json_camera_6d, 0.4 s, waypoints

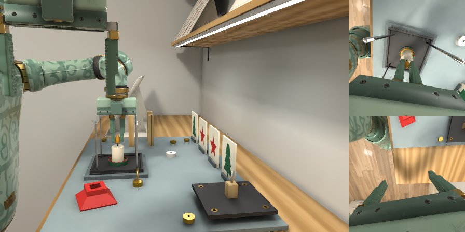R -145 -39 358, -3 98 19, 94 -4 33, 110. L -168 65 815, -2 98 18, 99 -1 15, 13. Base. Camera 322, 2 -98 -18
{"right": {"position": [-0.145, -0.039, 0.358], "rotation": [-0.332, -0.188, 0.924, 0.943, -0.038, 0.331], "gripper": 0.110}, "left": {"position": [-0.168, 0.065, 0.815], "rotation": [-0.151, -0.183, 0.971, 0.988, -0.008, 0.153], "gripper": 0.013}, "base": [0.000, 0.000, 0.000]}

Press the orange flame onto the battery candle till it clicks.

{"right": {"position": [-0.145, -0.039, 0.358], "rotation": [-0.332, -0.188, 0.924, 0.943, -0.038, 0.331], "gripper": 0.110}, "left": {"position": [-0.168, 0.074, 0.816], "rotation": [-0.152, -0.184, 0.971, 0.988, -0.008, 0.153], "gripper": 0.000}, "base": [0.000, 0.000, 0.000]}
